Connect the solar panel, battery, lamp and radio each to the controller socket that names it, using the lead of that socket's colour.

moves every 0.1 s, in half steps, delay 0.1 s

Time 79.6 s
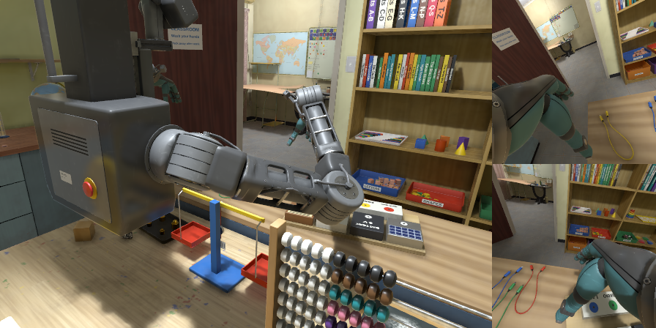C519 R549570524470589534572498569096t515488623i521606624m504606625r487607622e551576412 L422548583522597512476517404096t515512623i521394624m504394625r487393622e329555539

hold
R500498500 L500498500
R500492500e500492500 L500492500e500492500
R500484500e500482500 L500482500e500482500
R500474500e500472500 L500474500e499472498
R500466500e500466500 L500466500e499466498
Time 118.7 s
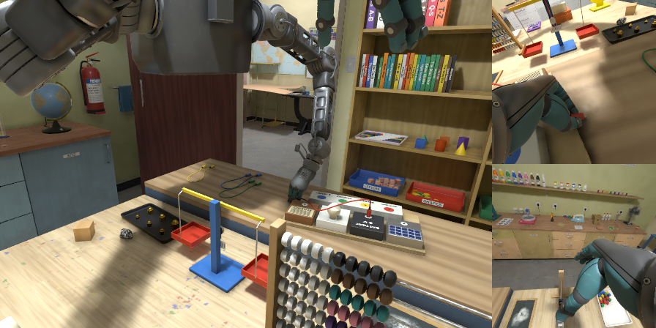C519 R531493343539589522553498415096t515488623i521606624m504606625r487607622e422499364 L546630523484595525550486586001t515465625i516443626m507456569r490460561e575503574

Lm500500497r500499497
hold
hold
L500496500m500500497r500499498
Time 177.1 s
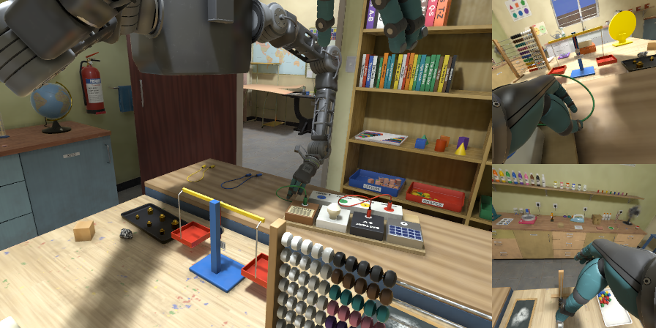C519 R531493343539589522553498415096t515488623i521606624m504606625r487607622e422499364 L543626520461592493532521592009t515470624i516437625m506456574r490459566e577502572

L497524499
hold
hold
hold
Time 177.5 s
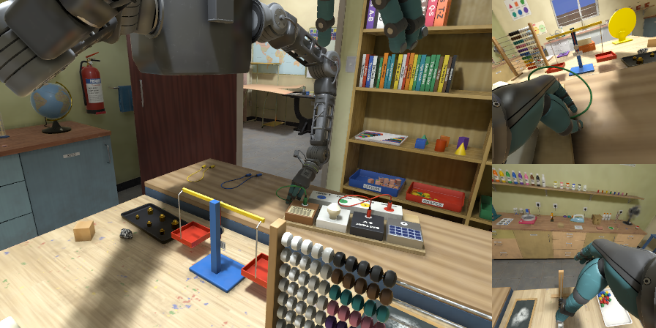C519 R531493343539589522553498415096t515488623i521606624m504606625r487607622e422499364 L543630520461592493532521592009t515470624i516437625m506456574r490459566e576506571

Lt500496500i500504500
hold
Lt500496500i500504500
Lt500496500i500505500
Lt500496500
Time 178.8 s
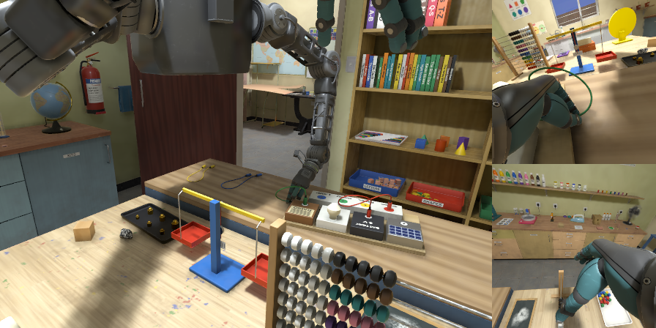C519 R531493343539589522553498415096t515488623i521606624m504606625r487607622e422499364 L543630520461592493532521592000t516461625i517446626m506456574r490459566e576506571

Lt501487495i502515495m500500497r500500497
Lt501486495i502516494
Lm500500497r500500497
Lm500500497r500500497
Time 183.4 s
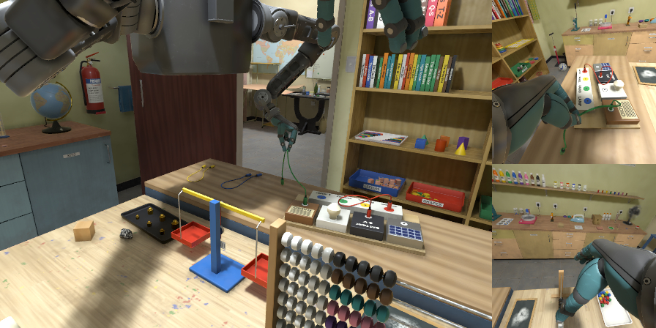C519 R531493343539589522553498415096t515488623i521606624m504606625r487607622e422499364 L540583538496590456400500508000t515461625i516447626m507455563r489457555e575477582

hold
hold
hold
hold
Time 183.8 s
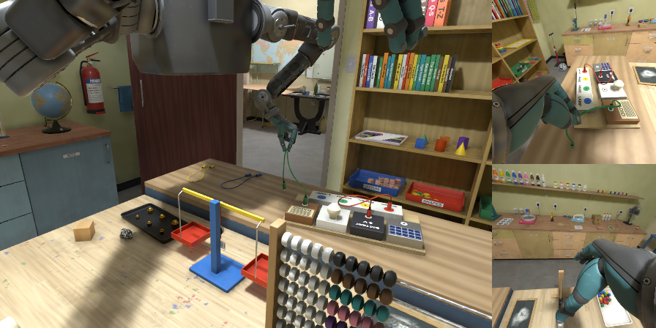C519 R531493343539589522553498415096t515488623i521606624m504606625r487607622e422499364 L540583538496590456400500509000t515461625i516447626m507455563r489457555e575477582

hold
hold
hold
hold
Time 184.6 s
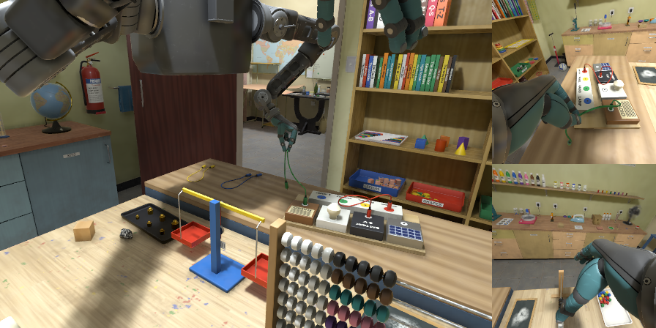C519 R531493343539589522553498415096t515488623i521606624m504606625r487607622e422499364 L540583538496590456400500509000t515461625i516447626m507455563r489457555e575477582

hold
hold
hold
hold
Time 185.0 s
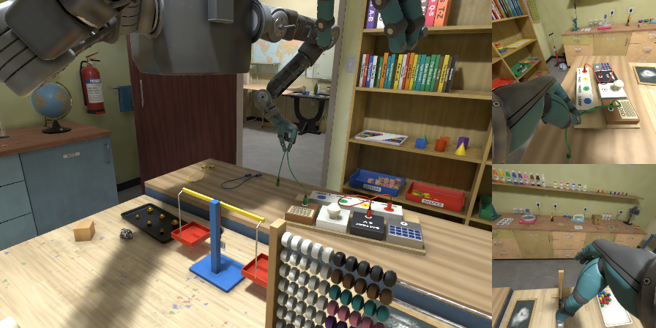C519 R531493343539589522553498415096t515488623i521606624m504606625r487607622e422499364 L540583538496590456400500509000t515461625i516447626m507455563r489457555e575477582

hold
hold
hold
hold
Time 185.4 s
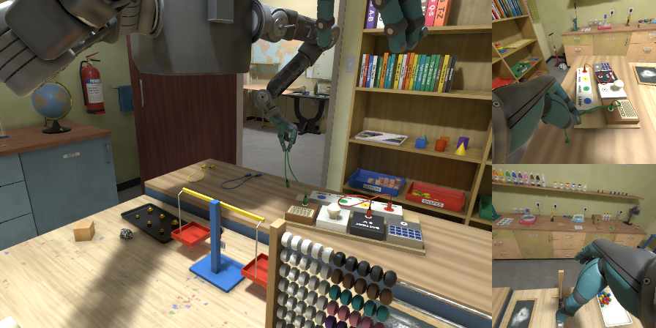C519 R531493343539589522553498415096t515488623i521606624m504606625r487607622e422499364 L540583538496590456400500509000t515461625i516447626m507455563r489457555e575477582

hold
hold
hold
hold
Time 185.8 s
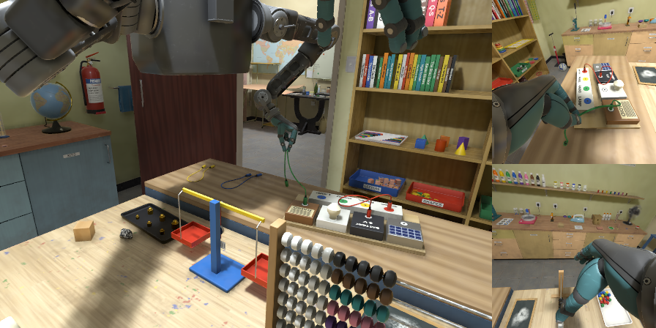C519 R531493343539589522553498415096t515488623i521606624m504606625r487607622e422499364 L540583538496590456400500509000t515461625i516447626m507455563r489457555e575477582

hold
hold
hold
hold
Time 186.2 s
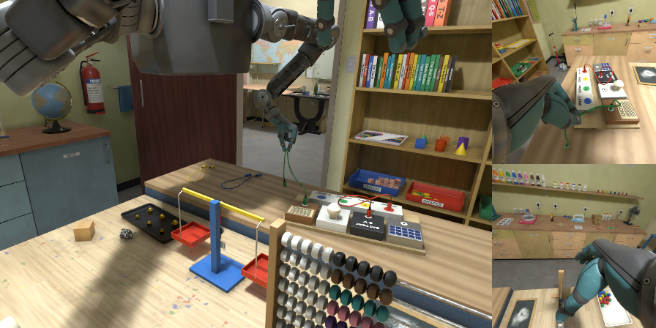C519 R531493343539589522553498415096t515488623i521606624m504606625r487607622e422499364 L540583538496590456400500509000t515461625i516447626m507455563r489457555e575477582

hold
hold
hold
hold
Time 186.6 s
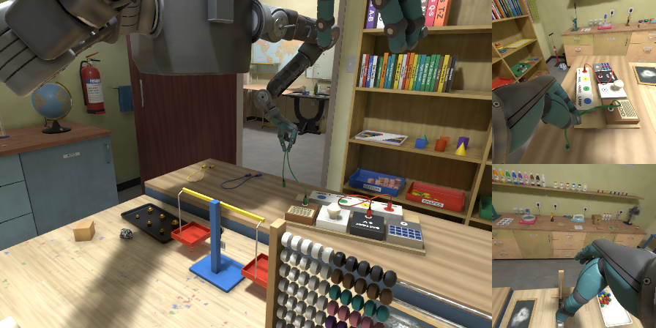C519 R531493343539589522553498415096t515488623i521606624m504606625r487607622e422499364 L540583538496590456400500509000t515461625i516447626m507455563r489457555e575477582

hold
hold
hold
hold
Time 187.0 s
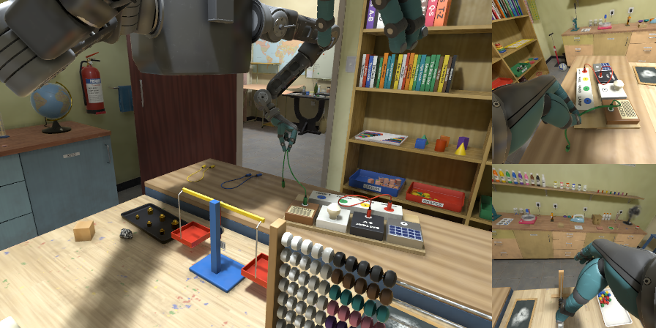C519 R531493343539589522553498415096t515488623i521606624m504606625r487607622e422499364 L540583538496590456400500509000t515461625i516447626m507455563r489457555e575477582

hold
L496502502
L494506505500498500500
L489514510
L487520513500496500500
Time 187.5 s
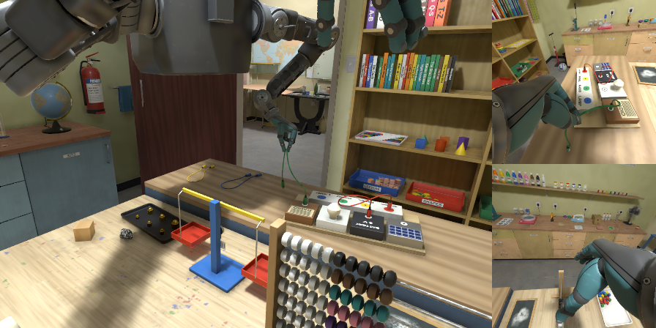C519 R531493343539589522553498415096t515488623i521606624m504606625r487607622e422499364 L540584539497590456400500508000t515461625i516447626m507455563r489457555e575478582

L485526510501496502500
L486528503503496501500
L487534488504498500500
L491538478506498499500
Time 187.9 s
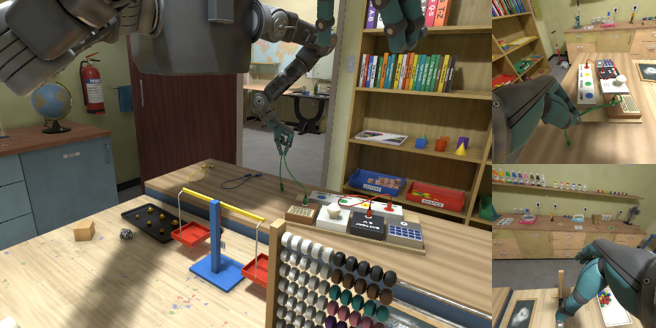C519 R531493343539589522553498415096t515488623i521606624m504606625r487607622e422499364 L537588541497590457400500506000t515461625i516447626m507455563r489457555e573484583

L493540472506500499500
L495540471506500499500
L494540470507500501500
L493542468507500501500
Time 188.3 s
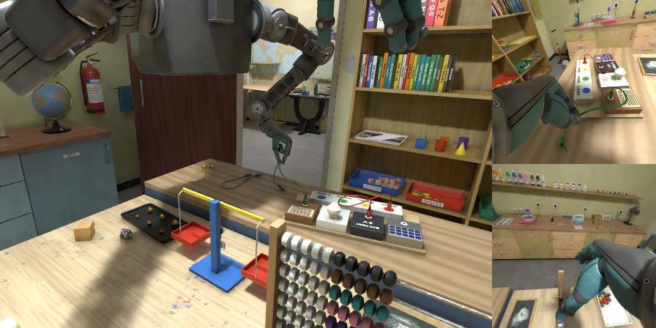C519 R531493343539589522553498415096t515488623i521606624m504606625r487607622e422499364 L535596536498592460400500505000t515461625i516447626m507455563r489457555e571493583

L494542470506500499500
L494542470506500499500
L494542470508500498500e492548484
L494540470509500500500
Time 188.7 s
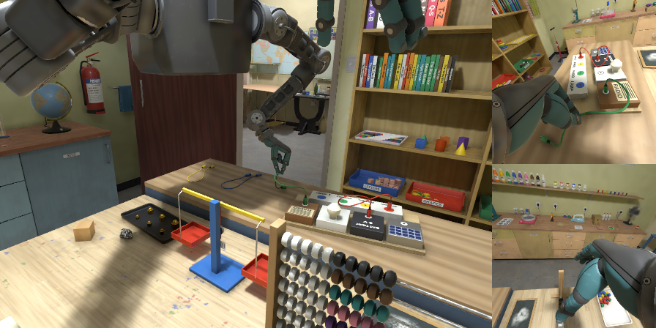C519 R531493343539589522553498415096t515488623i521606624m504606625r487607622e422499364 L534605530498593464400500505000t515461625i516447626m507455563r489457555e568502582

L495542471507500501500
L495542471507500501500
L493540472506500499500
L494534474506500499500
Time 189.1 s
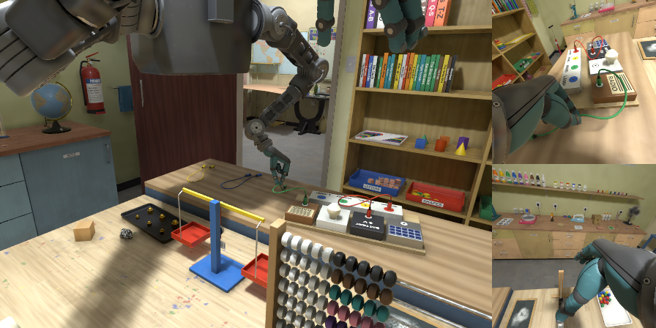C519 R531493343539589522553498415096t515488623i521606624m504606625r487607622e422499364 L533613524498595469400500505000t515461625i516447626m507455563r489457555e566511578

L496526482
L498516487
L500508496
hold
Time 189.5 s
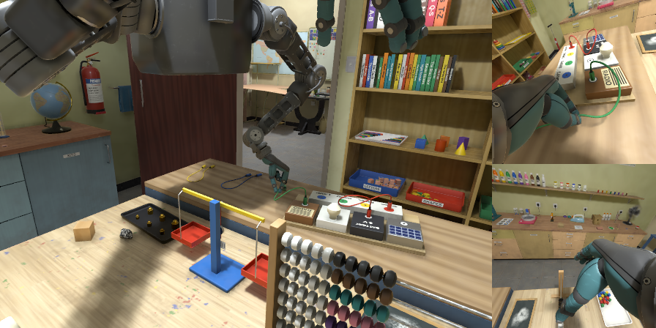C519 R531493343539589522553498415096t515488623i521606624m504606625r487607622e422499364 L532619520499596472400500505000t515461625i516447626m507455563r489457555e564517576

L500500500
hold
hold
hold
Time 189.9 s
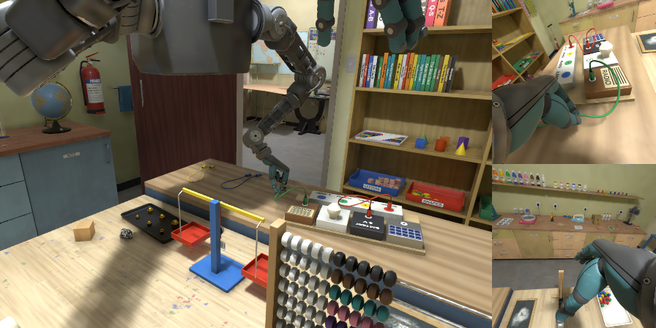C519 R531493343539589522553498415096t515488623i521606624m504606625r487607622e422499364 L532619520499596472400500505000t515461625i516447626m507455563r489457555e564517576

hold
Lt501487495i502513495m500500501r500500501
Lt501495498i501505498m500501504r501501504
Lt500506499i499493499m500500507r501503507
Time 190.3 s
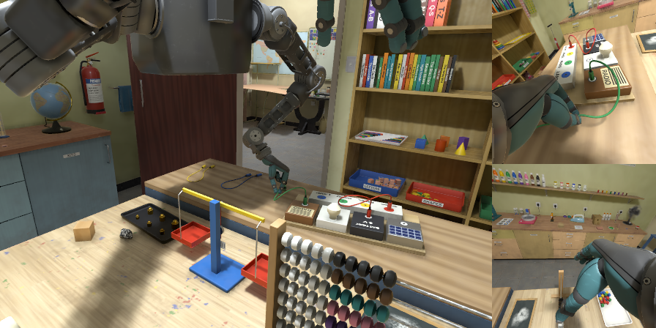C519 R531493343539589522553498415096t515488623i521606624m504606625r487607622e422499364 L532619520499596472400500505000t515461625i516447626m507455563r489457556e564517576

Lt500511500i499487500m500501509r500501506
Lt500512500i499486499m500501508r500501506
Li499491500m500501504r500500504
Lt500503500i499497500m500500502r500501503
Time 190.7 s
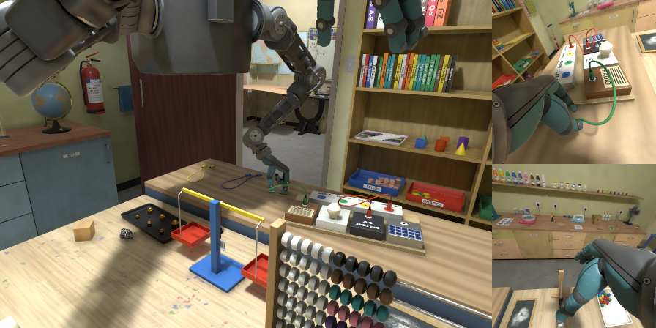C519 R531493343539589522553498415096t515488623i521606624m504606625r487607622e422499364 L532619520499596472400500505011t515472624i515435625m507456573r490459564e564517576

hold
L500498500t500499500i500501500
L500492500t500499500
L501484502500504500500
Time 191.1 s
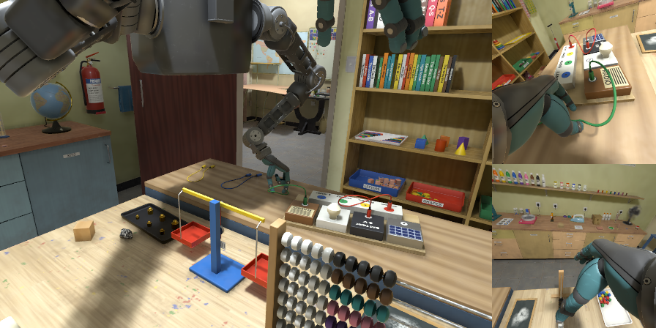C519 R531493343539589522553498415096t515488623i521606624m504606625r487607622e422499364 L532619520499596472400500505013t515473624i515433625m507456574r490460566e564517576

L504476503500510500500
L507474505496520502500
L511476508492534502500
L514482515490548503500
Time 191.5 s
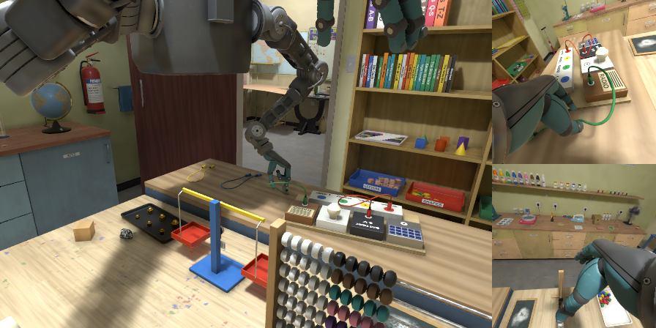C519 R531493343539589522553498415096t515488623i521606624m504606625r487607622e422499364 L533615520495596471401500514013t515473624i515434625m507456574r490460566e566513577

L516488519488556504500
L516492519487562504500
L515492517484564504500
L518492518486564503500
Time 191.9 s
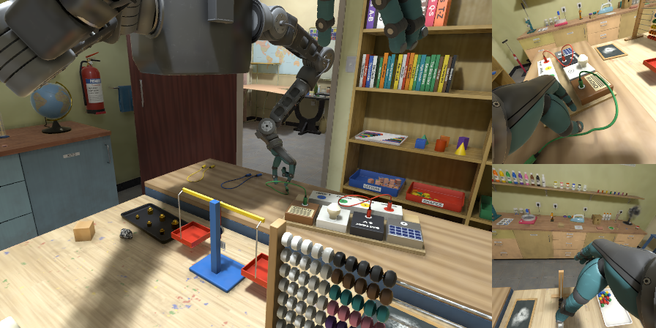C519 R531493343539589522553498415096t515488623i521606624m504606625r487607622e422499364 L535612524481593468414500552013t515473624i515434625m507456574r490460566e572500580

L518492518487562504500
L517492516487562504500
L517492516487564504500
L518492513486564503500
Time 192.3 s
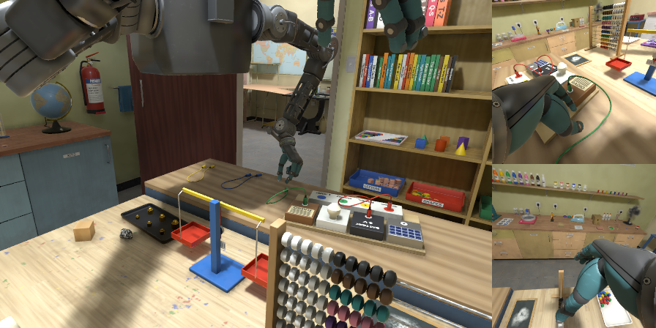C519 R531493343539589522553498415096t515488623i521606624m504606625r487607622e422499364 L538610527466589471444505583013t515473624i515434625m507456574r490460566e575490580

L518492513486564503500
L514494515487564504500
L512498514492564506500
L511500513496564506500
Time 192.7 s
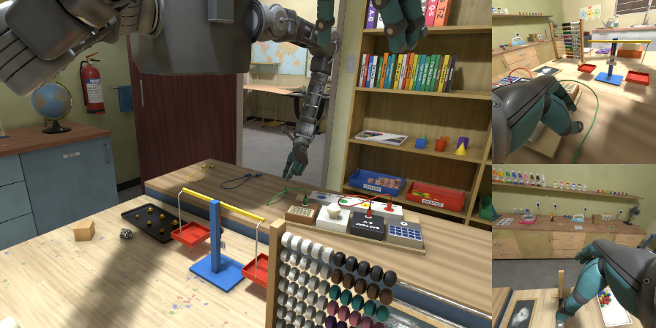C519 R531493343539589522553498415096t515488623i521606624m504606625r487607622e422499364 L541609531453586482484512598013t515473624i515434625m507456574r490460566e576486580

L509506513501566506500
L505510515505566506500
L505514515509566504500
L504512513509566504500
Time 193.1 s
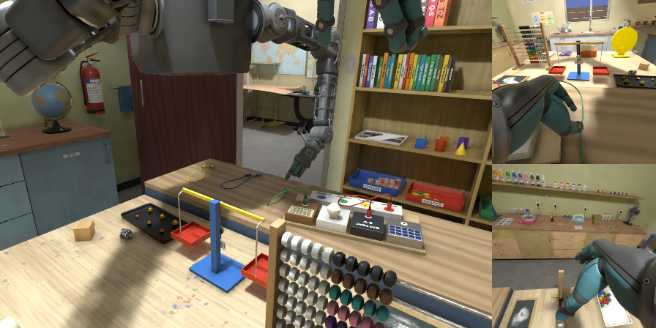C519 R531493343539589522553498415096t515488623i521606624m504606625r487607622e422499364 L542610534447585506528511595013t515473624i515434625m507456574r490460566e577488578

L504514513509566504500e516530470
L504514516509566504500e516534465
L504514516511566504500e518534460
L503514519511564504500
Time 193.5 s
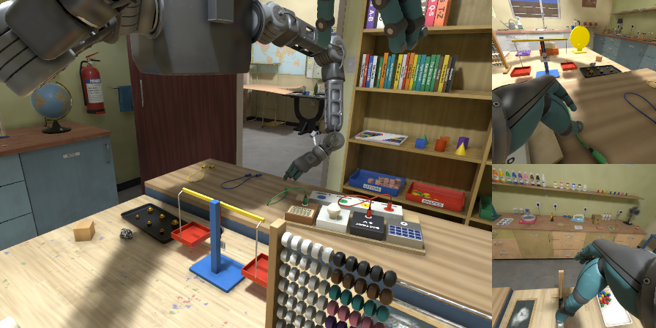C519 R531493343539589522553498415096t515488623i521606624m504606625r487607622e422499364 L544613538454582534567507574013t515473624i515434625m507456574r490460566e580494572

L502516517510564502500
L500518518510566502500
L496524518511566499500
L495526516510564497500
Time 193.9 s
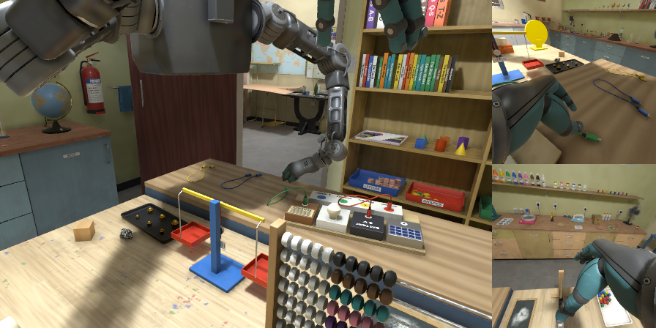C519 R531493343539589522553498415096t515488623i521606624m504606625r487607622e422499364 L545616543473578556592504539013t515473624i515434625m507456574r490460566e583501564

L494526519507560496500
L496522515507552496500
L497516513505540497500
L499510507504524498500
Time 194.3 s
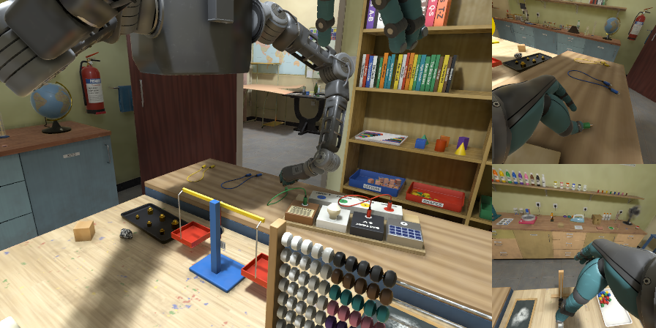C519 R531493343539589522553498415096t515488623i521606624m504606625r487607622e422499364 L545621546499575566600500501013t515473624i515434625m507456574r490460566e584509555

L500504504502512499500
hold
hold
L498510510
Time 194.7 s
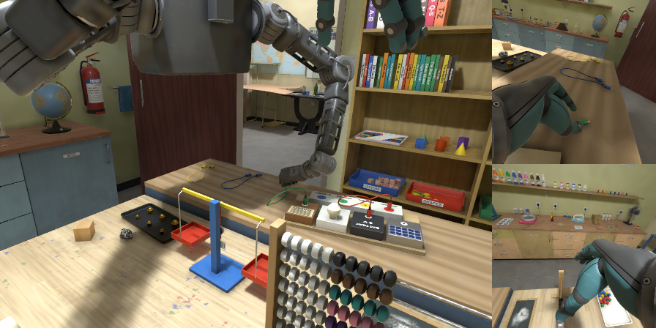C519 R531493343539589522553498415096t515488623i521606624m504606625r487607622e422499364 L545622547505574567600500492013t515473624i515434625m507456574r490460566e584512552

L496522520500502500500
L493532526
L494536523500502500500
L496534515
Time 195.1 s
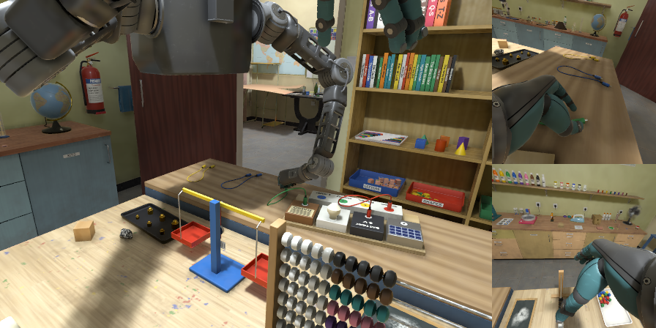C519 R531493343539589522553498415096t515488623i521606624m504606625r487607622e422499364 L545626551506574567600500492013t515473624i515434625m507456574r490460566e583514552

L499530507
L500522500
L500516500
hold
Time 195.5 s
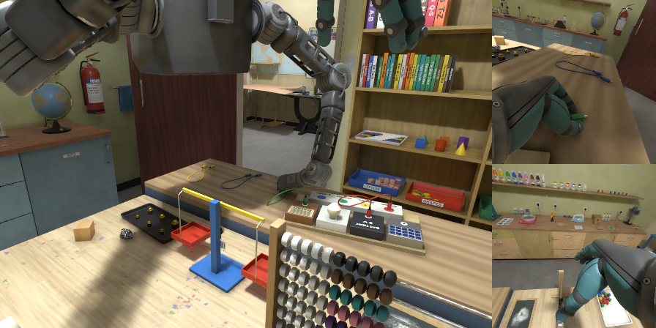C519 R531493343539589522553498415096t515488623i521606624m504606625r487607622e422499364 L544632552506574567600500491012t516472624i515434625m507456574r490460566e581518550

L501508502
hold
Lt497500500
Li499500500
Lt497496500i499504500
Lt498496500
Lt498495500i500504500
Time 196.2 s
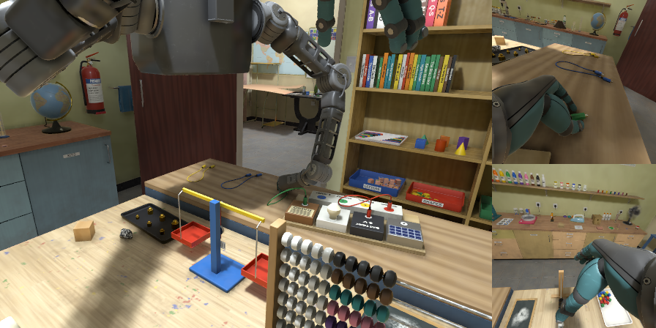C519 R531493343539589522553498415096t515488623i521606624m504606625r487607622e422499364 L544632552506574567600500491012t517472625i516434625m507456574r490460566e581518549

Lt498494500i500505500
Li500505500
Lt498494500i500506500
Lt498494499i500508499
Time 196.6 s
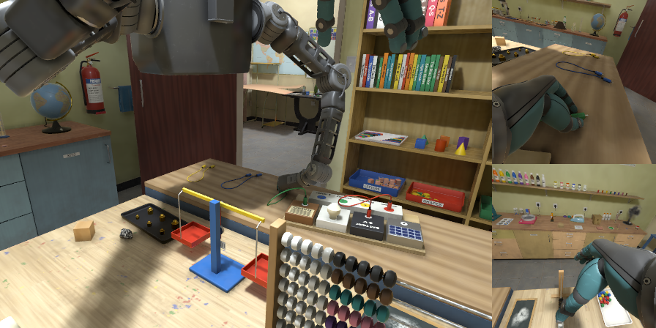C519 R531493343539589522553498415096t515488623i521606624m504606625r487607622e422499364 L544632552505574567600501492006t517467625i516436626m507456574r490460566e581518549

Lt498493499i501508499
Lt498494499i501509499
L505508502t498496499i500507498
Lt499490496i501513495m500500498r500499498
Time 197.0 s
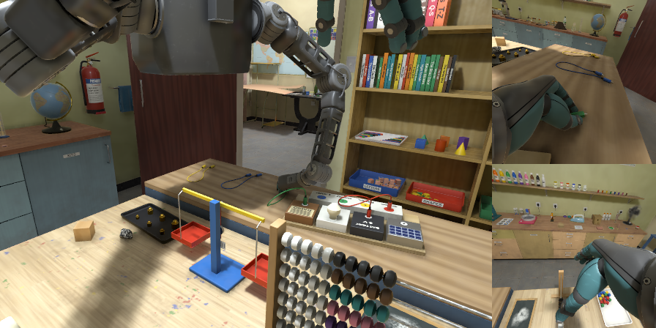C519 R531493343539589522553498415096t515488623i521606624m504606625r487607622e422499364 L544632552505574567600501492001t517463625i516439627m507456574r490460566e581518549

Lt499484493i502519492m500500497r500500497
Lt500483493i503520492m500500497
Lm500500497r500500497
Li503519493m500500497r500500497
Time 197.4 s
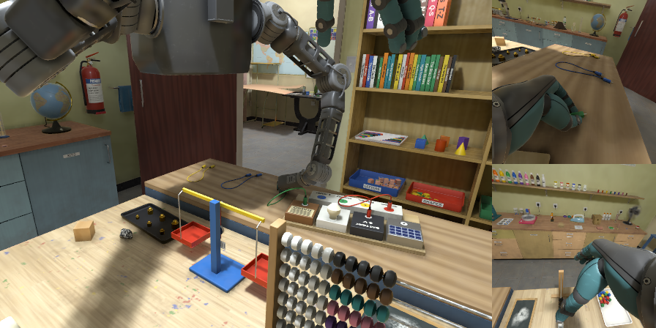C519 R531493343539589522553498415096t515488623i521606624m504606625r487607622e422499364 L544632552505574567600501491000t517462624i516440626m507456571r490460563e581518549

Lm500500497
Lm500500497r500499497
hold
Lm500500497r500499497
hold
Lm500500497r500499498
L504506500
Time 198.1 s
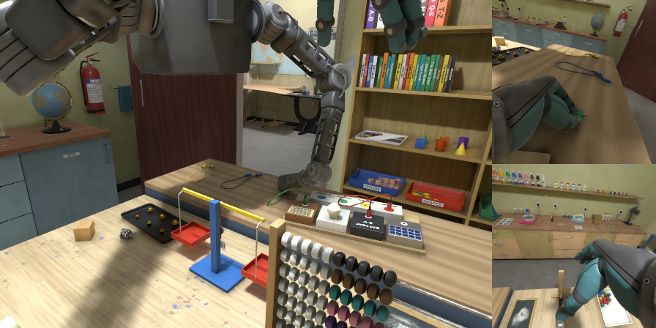C519 R531493343539589522553498415096t515488623i521606624m504606625r487607622e422499364 L544632552505574567600501491000t517462624i516440626m507456565r490459557e581518549

L504502500
L506496499m500499498r500499499
L507478496495500498500
L510454493491500500500t501486495i503516494
L516430487485500501500t501491497i502511497
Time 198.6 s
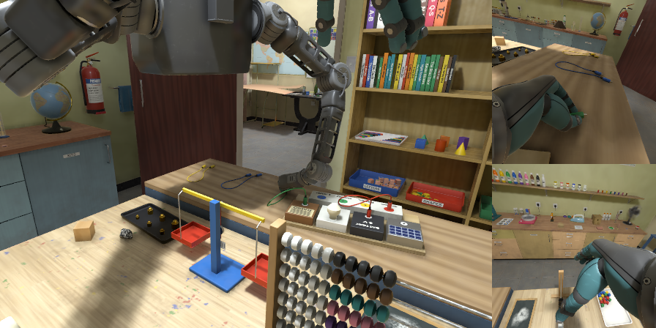C519 R531493343539589522553498415096t515488623i521606624m504606625r487607622e422499364 L545630552506575566600500491000t516462624i516440626m507455563r490457556e581517551

L524418481476500501500t500493498i501509498
L533420472465498502500i501509497m500500501
L541430466459498503500t501491497i502512496
L549444460450498503500t501488496i502513496
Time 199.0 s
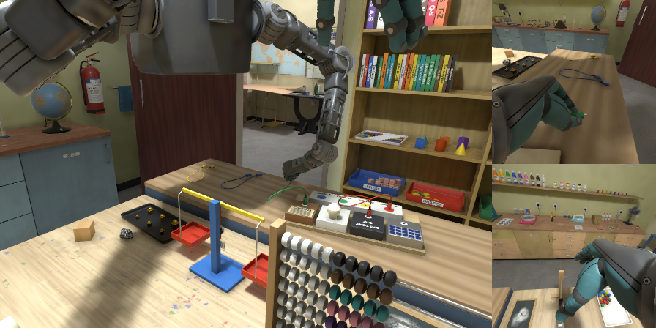C519 R531493343539589522553498415096t515488623i521606624m504606625r487607622e422499364 L549616548505585553600499491001t516463624i515440626m507455562r490457556e584501562

L554454455445498503500t501486495i502514495
L556462456441496503500t501485495i502516495
L557466453441496503500t501487495i502514495m500500499
L557470453441496503500t501488496i502512496
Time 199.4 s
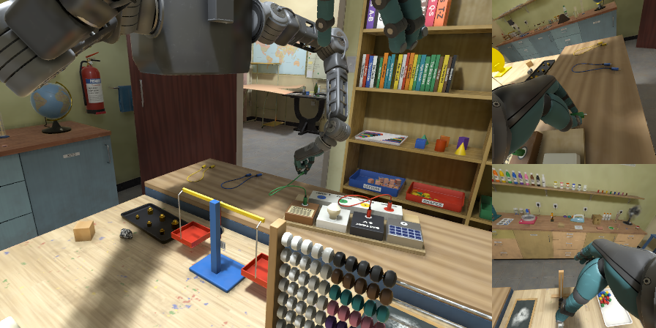C519 R531493343539589522553498415096t515488623i521606624m504606625r487607622e422499364 L559606538503598520600499494000t516463624i516441626m507455563r490457556e581486574

L555478454441498503500t501492497i501508497
L553494458441498503500m500500501
L552508461441498503500t501491497i501509497
L550520461440498501500
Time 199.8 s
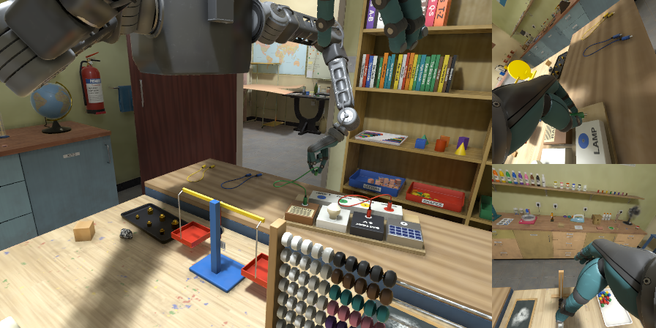C519 R531493343539589522553498415096t515488623i521606624m504606625r487607622e422499364 L570602527501598479600499496001t516463624i516440626m507455562r490457556e578479579

L549528460440498501500t502489497i502511497
L553534458441498503500t502487496i502513496
L555536454443498502500t502486495i503515495m500500499
L555538453451496500500t502485495i503517494
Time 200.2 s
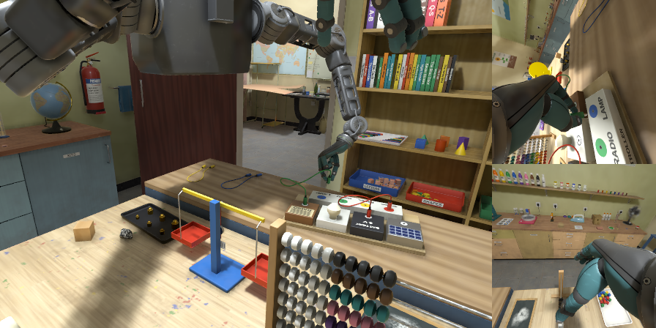C519 R531493343539589522553498415096t515488623i521606624m504606625r487607622e422499364 L580606518499582443600500498000t516463624i516440626m507455563r490457556e581486575

L546538459462498499500t502483494i503518493e514568448
L531530473476498501500
L519518484488500499500
L505510497t502485495i502515495
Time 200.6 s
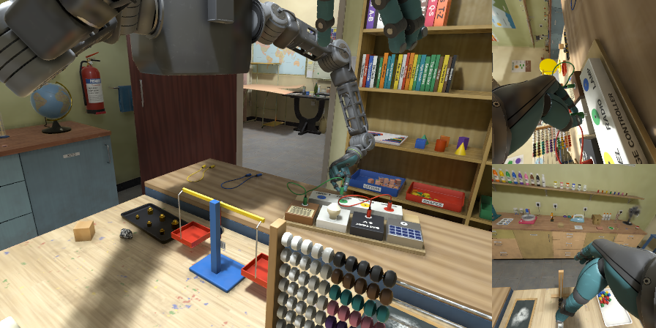C519 R531493343539589522553498415096t515488623i521606624m504606625r487607622e422499364 L589612509500563422600500500000t517463624i516441626m507455562r490457556e583499565

Lt501490497i501510497
L500502500500498500500t501492498i501508498
Li501509497m499500501
Lr500500501
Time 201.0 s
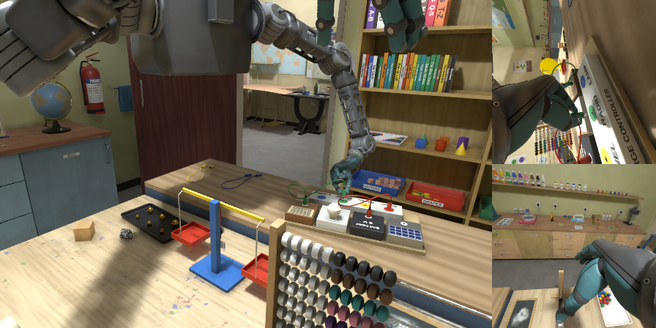C519 R531493343539589522553498415096t515488623i521606624m504606625r487607622e422499364 L590613509500562421600500500000t516463624i516440626m507455562r490457556e583501564

hold
hold
L501506502506500499500
L502510504511500499500
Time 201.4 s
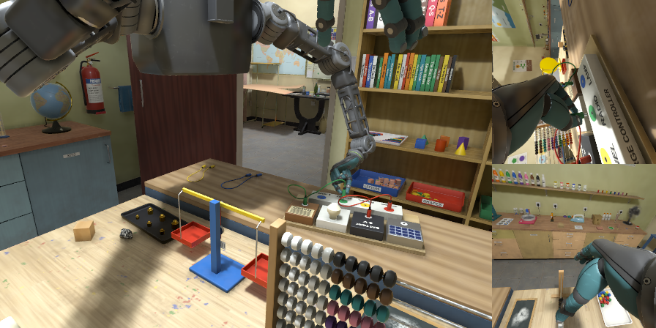C519 R531493343539589522553498415096t515488623i521606624m504606625r487607622e422499364 L590614509500562421600500501001t516463625i516441626m506455563r490457556e583501564

L503510501
hold
hold
hold
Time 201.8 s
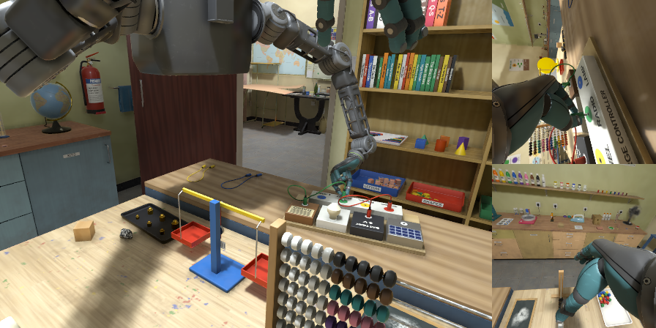C519 R531493343539589522553498415096t515488623i521606624m504606625r487607622e422499364 L591615509501565424600500501001t516463625i516441626m506455563r490457557e584501563

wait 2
L498500501502500499500
hold
L498502501
L501504502
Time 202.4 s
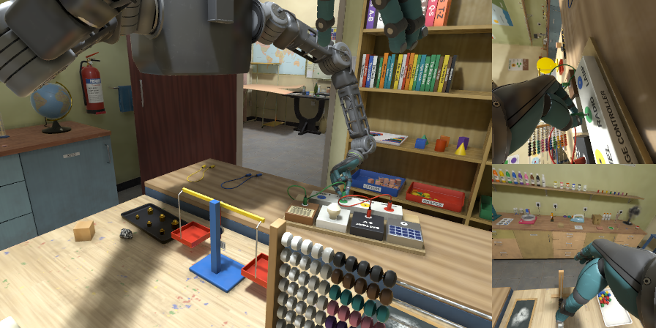C519 R531493343539589522553498415096t515488623i521606624m504606625r487607622e422499364 L590615509501566425600499501001t516463625i516441626m506455563r490457557e584500564

L501506502
L500506500
L497506499
L499508498
